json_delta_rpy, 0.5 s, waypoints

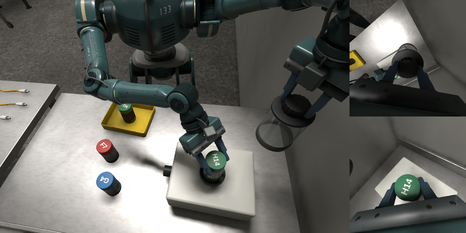R 586 191 197, 51 41 -76, 62 -78 0, 55. L 532 347 382, -1 0 -100, 83 56 -1, 48. Base. Camera 788 102 711, -58 -4 -81, 1 100 -6

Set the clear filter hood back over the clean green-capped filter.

{"right": {"position": {"x": 0.0, "y": -0.9, "z": 0.0}, "rotation": {"roll": -0.4, "pitch": 0.0, "yaw": 0.0}, "grip": 0.82}, "left": {"position": {"x": 0.5, "y": -0.4, "z": 0.4}, "rotation": {"roll": 0.1, "pitch": 0.0, "yaw": -0.3}, "grip": 0.35}, "base": {"forward": -0.5, "left": -0.1, "turn_left": 0.0}}
